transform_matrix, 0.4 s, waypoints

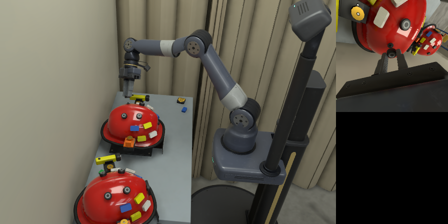R 593 -98 235, 4 62 -78, -70 58 42, 24. Base. Camera 362 1166 1125, 2 -79 -61, -100 -7 5
matrix: -0.712 -0.701 0.041 0.593 -0.532 0.577 0.620 -0.098 -0.458 0.419 -0.784 0.235; gripper: 0.024
base: 0.000 0.000 0.000

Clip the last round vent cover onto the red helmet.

matrix: -0.711 -0.702 0.043 0.593 -0.533 0.578 0.618 -0.097 -0.459 0.417 -0.785 0.231; gripper: 0.000
